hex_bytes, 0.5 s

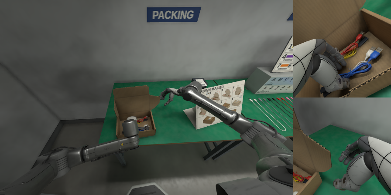R 121 569 530, -51 84 -20, -36 1 93, 47, tips 13 19 134, 24 82 135, 6 83 135, -12 83 132. L -86 696 381, 0 100 -1, 17 -1 -99, 32, tips 15 -26 134, 25 -75 135, 6 -75 136, -12 -76 131. Base. Head -8 45. Camera 1532, 0 71 70, 100 0 0

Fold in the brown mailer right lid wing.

97476599082885C7CA8A88008008008008008008008008008008008007F880892D800800800AEC800800800800800800800800800800800800800800800800800
